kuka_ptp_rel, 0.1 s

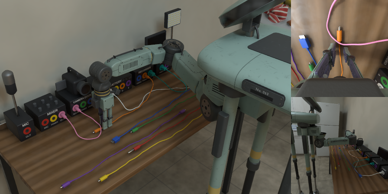R joints 22 99 -84 111 100 -92 -1, 607 258 28, 0 0 -100, 100 0 0, 23. Torso joints 575. Base. Camera -337 893 905, 61 -57 -55, -68 -74 0

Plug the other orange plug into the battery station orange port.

PTP_REL {A1 -1.27, A2 -0.08, A3 -0.15, A4 -0.79, A5 -0.16, A6 -0.03, A7 0.47}
